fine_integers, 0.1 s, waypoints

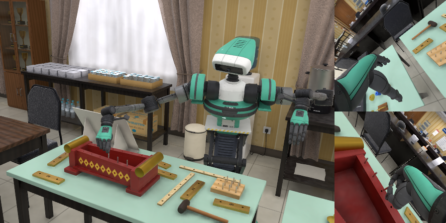R 545 -598 172, 8 3 -100, 98 19 8, 0, tips 17 37 105, 19 53 108, 6 45 64, -10 42 57, -22 41 52. L 437 300 320, 0 0 -100, -97 24 0, 96, tips 15 12 123, 21 -106 124, 4 -106 125, -13 -107 122, -28 -104 102. Base. Camera 1902 -36 867, -94 -18 -30, -20 98 4
54451,-59751,17155,19724,23864,1117,0,1748,3651,10542,1926,5323,10780,606,4481,6417,-974,4223,5730,-2173,4095,5201,43698,30044,32021,19307,-24778,-85,9600,1512,1200,12309,2106,-10568,12423,401,-10622,12529,-1250,-10688,12155,-2811,-10440,10220,0,0,0

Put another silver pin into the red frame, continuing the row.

54323,-59645,16906,19745,23899,1049,11,1811,3925,10389,1899,5113,10628,601,4432,6500,-981,4242,5720,-2124,4058,5255,43616,30019,32034,19279,-24721,-11,9600,1512,1200,12309,2106,-10568,12423,401,-10622,12529,-1250,-10688,12155,-2811,-10440,10220,7,9,-2
